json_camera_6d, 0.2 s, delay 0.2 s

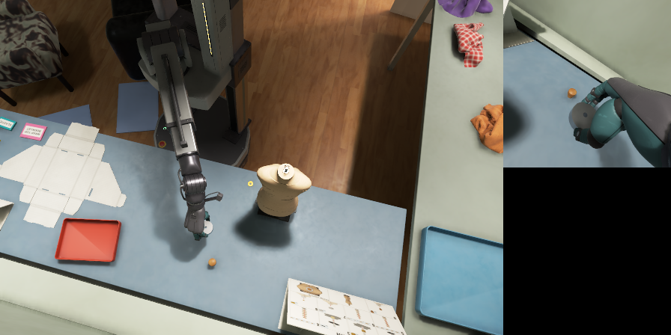R -180 238 1305, 16 38 91, -24 91 -34, 44, tips 14 16 122, 25 73 123, 7 75 123, -8 29 64, -17 31 56. Base. Camera 2178, 0 -34 -94
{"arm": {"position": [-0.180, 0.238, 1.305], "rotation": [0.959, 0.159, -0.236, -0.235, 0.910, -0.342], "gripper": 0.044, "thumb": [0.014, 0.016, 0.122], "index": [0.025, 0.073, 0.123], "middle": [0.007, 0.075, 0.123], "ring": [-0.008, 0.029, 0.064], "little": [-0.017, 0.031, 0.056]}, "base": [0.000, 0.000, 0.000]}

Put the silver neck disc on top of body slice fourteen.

{"arm": {"position": [-0.133, 0.182, 1.235], "rotation": [0.959, 0.157, -0.237, -0.234, 0.911, -0.340], "gripper": 0.029, "thumb": [0.018, 0.052, 0.110], "index": [0.022, 0.050, 0.117], "middle": [0.006, 0.058, 0.118], "ring": [-0.008, 0.028, 0.063], "little": [-0.017, 0.031, 0.058]}, "base": [0.000, 0.000, 0.000]}
